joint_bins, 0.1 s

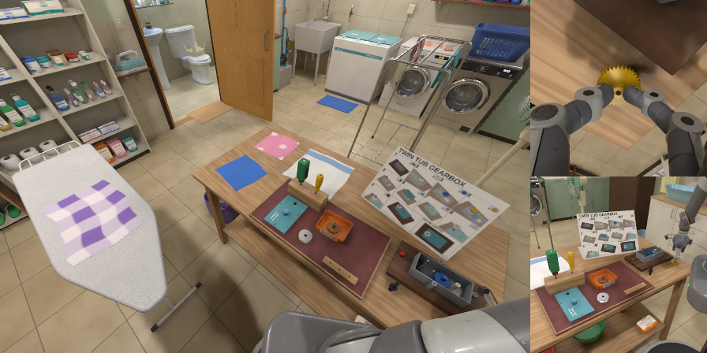R joints 72 40 5 116 -15 29 20, 236 -437 849, 0 1 -100, 2 -100 -1, 9, tips 0 -17 176, 30 120 161, 0 15 177, -30 120 161. Torso joints 809. Base. Camera 20 170 1680, 69 11 -71, 16 -99 0

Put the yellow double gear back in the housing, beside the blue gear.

128 126 128 129 128 130 127 0 128 129 128 128 126 130 128 128 128 128 126 130 128 128 128 128
